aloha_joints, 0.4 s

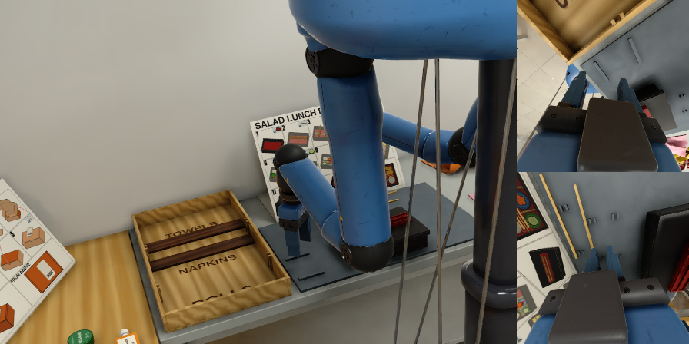R joints -21 21 75 0 -97 111, 528 -41 921, -1 0 -100, -100 -1 1, 16. L joints 5 -14 122 0 -108 40, 340 239 951, 0 0 -100, 71 -70 0, 60. Torso joints 809. Base. Camera -873 639 1762, 87 -23 -43, -31 -94 -12
[0.091, -0.247, 2.127, 0.000, -1.881, 0.702, 0.64, -0.370, 0.363, 1.314, 0.004, -1.688, 1.931, 0.18, 0.809, 0.000, 0.000, 0.000]

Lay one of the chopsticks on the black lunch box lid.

[0.092, -0.248, 2.129, 0.001, -1.881, 0.701, 0.64, -0.339, 0.424, 1.212, -0.001, -1.634, 1.907, 0.18, 0.809, 0.000, 0.000, 0.000]
